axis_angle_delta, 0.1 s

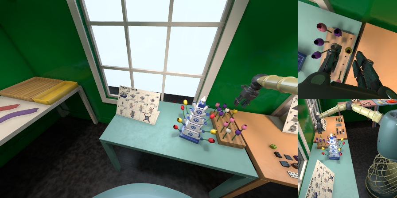R 961 -518 236, 11 2 -99, 4 -100 -2, 44. Base. Camera 135 23 792, 76 21 -61, 27 -96 0

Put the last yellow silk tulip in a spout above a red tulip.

position: 0.4 -0.6 -2.8; rotation: -0.85 -0.23 -0.47 1.1
base: 0.0 0.0 0.0
